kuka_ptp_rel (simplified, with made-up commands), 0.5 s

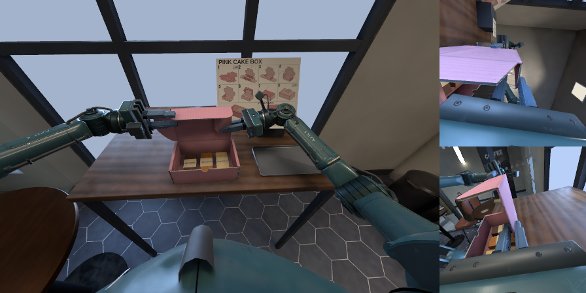R joints 47 30 -34 80 -63 71 -66, 535 -70 964, 2 98 -20, 100 -2 0, 10. L joints 76 52 -83 90 -6 53 -14, 499 90 1033, 0 -100 0, -16 0 99, 24. Torso joints 327. Base. Head -6 42. Camera 113 -9 1261, 74 -8 -67, -11 -99 0

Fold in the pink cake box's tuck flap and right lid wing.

R: PTP_REL {A1 -0.04, A2 0.01, A3 0.02, A4 -0.03, A5 0.02, A6 0.02, A7 -0.06}
R: GRIP(9.6)
L: PTP_REL {A1 -0.02, A2 5.38, A3 2.46, A4 -4.28, A5 -3.14, A6 10.49, A7 -3.64}
L: GRIP(46.1)
